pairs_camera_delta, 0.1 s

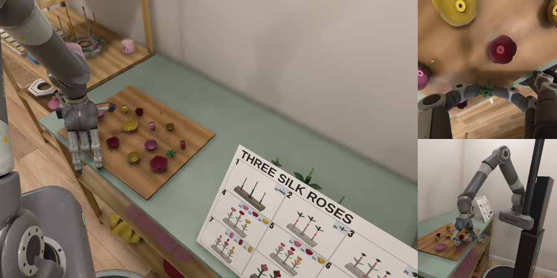R -397 11 969, -10 69 72, 25 72 -65, 24, tips 0 -27 157, 30 102 173, 0 21 160, -30 101 173. Camera 764, 3 -67 -74

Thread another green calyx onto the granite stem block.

position x=+21 y=-27 z=-22 rotation rx=+0.8 ry=-1.3 rz=-1.5 grip=-14 thumb thumb_x=+0 thumb_y=+2 thumb_z=-1 index index_x=+0 index_y=-1 index_z=+1 middle middle_x=+0 middle_y=-5 middle_z=-2 ring ring_x=+0 ring_y=+0 ring_z=+0
